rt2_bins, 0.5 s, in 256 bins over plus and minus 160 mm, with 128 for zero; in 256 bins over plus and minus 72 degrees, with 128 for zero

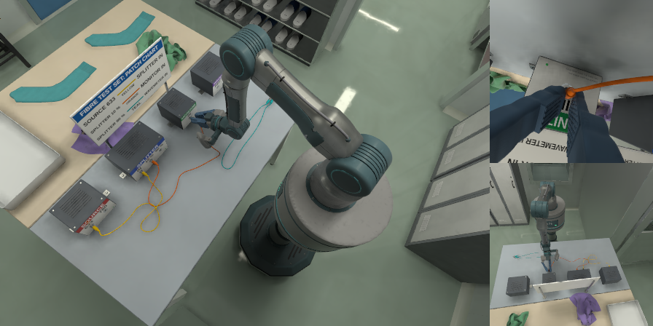R 638 -77 62, 85 1 -52, -2 100 0, 9. Base. Camera 202 390 1082, 13 -37 -92, -86 -50 8

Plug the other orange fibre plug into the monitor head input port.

0 134 128 121 128 128 128 255 128 128 128
